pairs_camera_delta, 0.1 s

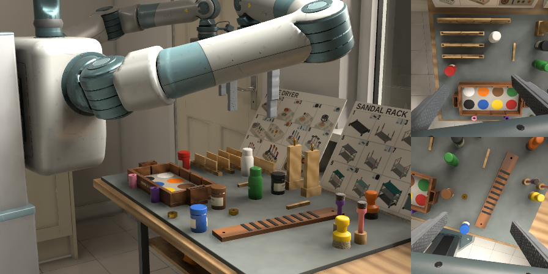R 114 -69 1372, 1 98 21, 64 16 -75, 128. L 9 -153 1791, 1 98 21, 64 16 -75, 128. Base. Camera 541, -1 -98 -22

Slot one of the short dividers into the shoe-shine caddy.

R: position x=+0 y=+0 z=+1 | L: position x=+0 y=+0 z=+0 rotation rx=+0.1 ry=+0.0 rz=+0.0 | base forward=+17 left=+46 turn_left=-4.8
